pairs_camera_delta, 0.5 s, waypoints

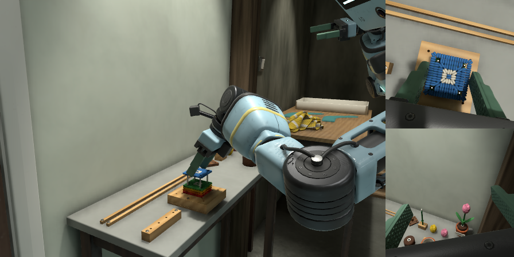R 466 -360 1147, -97 12 22, 14 -49 86, 110. L 14 103 805, -46 78 44, 51 -17 84, 57. Camera 362, 1 -98 -21

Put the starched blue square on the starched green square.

R: position x=+0 y=+0 z=+0 | L: position x=+0 y=+4 z=+1 grip=-10
